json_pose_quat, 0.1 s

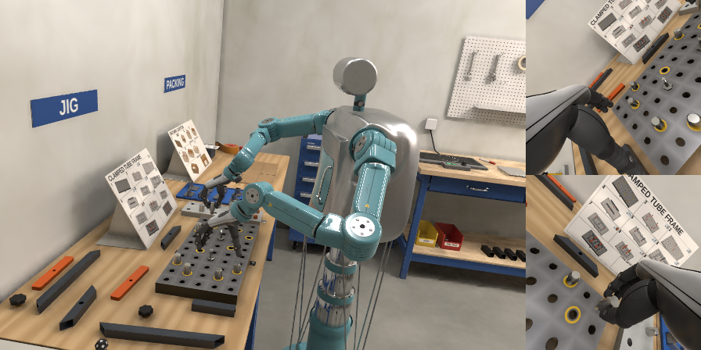R 511 -142 119, 0 0 -100, 99 -17 0, 16, tips 15 32 124, 24 62 125, 6 63 125. L 462 300 168, 0 0 -100, -94 34 0, 96, tips 15 12 123, 21 -106 124, 4 -106 125. Base. Camera 442 1331 733, -8 -95 -30, -99 5 10
{"right": {"position": [0.511, -0.142, 0.119], "rotation": [0.001, 0.765, 0.644, -0.001], "gripper": 0.016, "thumb": [0.015, 0.032, 0.124], "index": [0.024, 0.062, 0.125], "middle": [0.006, 0.063, 0.125]}, "left": {"position": [0.462, 0.300, 0.168], "rotation": [0.001, -0.575, 0.818, -0.001], "gripper": 0.096, "thumb": [0.015, 0.012, 0.123], "index": [0.021, -0.106, 0.124], "middle": [0.004, -0.106, 0.125]}, "base": [0.000, 0.000, 0.000]}

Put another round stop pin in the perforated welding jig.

{"right": {"position": [0.500, -0.118, 0.102], "rotation": [0.001, 0.765, 0.644, -0.002], "gripper": 0.001, "thumb": [0.016, 0.045, 0.120], "index": [0.023, 0.055, 0.123], "middle": [0.006, 0.057, 0.122]}}
